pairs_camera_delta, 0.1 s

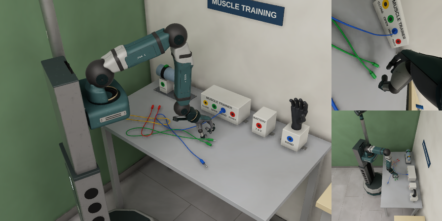R 214 125 1881, 34 90 26, 69 -43 58, 11, tips 17 28 107, 17 65 108, 6 43 74. Base. Camera 1228, -6 -82 -56

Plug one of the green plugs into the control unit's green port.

position x=-2 y=+4 z=-2 rotation rx=+0.9 ry=+1.1 rz=+0.3 grip=-1 thumb thumb_x=+0 thumb_y=+0 thumb_z=+0 index index_x=+0 index_y=+0 index_z=+0 middle middle_x=+0 middle_y=+0 middle_z=-1 | base forward=+0 left=+0 turn_left=+0.0
